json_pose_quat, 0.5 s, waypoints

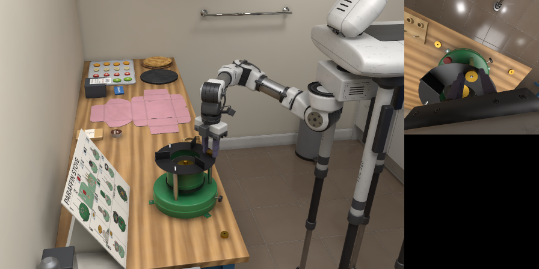R 669 52 978, 0 0 -100, -60 80 0, 34. Base. Camera 953 1335 1768, -17 -86 -48, -98 19 1
{"arm": {"position": [0.669, 0.052, 0.978], "rotation": [0.002, 0.317, -0.949, -0.001], "gripper": 0.034}, "base": [0.000, 0.000, 0.000]}

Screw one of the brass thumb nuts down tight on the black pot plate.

{"arm": {"position": [0.669, 0.051, 0.978], "rotation": [0.001, 0.789, -0.615, 0.000]}}
